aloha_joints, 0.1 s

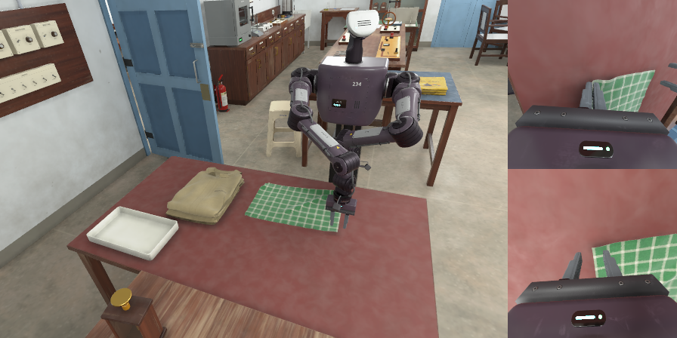R joints 79 -10 -104 45 -72 -2 -34, 543 63 49, 6 -1 -100, 1 -100 1, 40. L joints 79 6 -125 119 -76 -53 119, 316 48 24, 47 0 -88, 88 0 47, 2. Torso joints 773. Base. Camera 1483 148 932, -76 -36 -55, -38 92 -7
[1.374, 0.110, -2.188, 2.071, -1.335, -0.921, 2.071, 0.02, 1.383, -0.171, -1.819, 0.793, -1.261, -0.038, -0.588, 0.36, 0.773, 0.000, 0.000, 0.000]

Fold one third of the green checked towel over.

[1.374, 0.111, -2.188, 2.072, -1.332, -0.920, 2.068, 0.00, 1.384, -0.166, -1.818, 0.800, -1.256, -0.044, -0.584, 0.36, 0.773, 0.000, 0.000, 0.000]
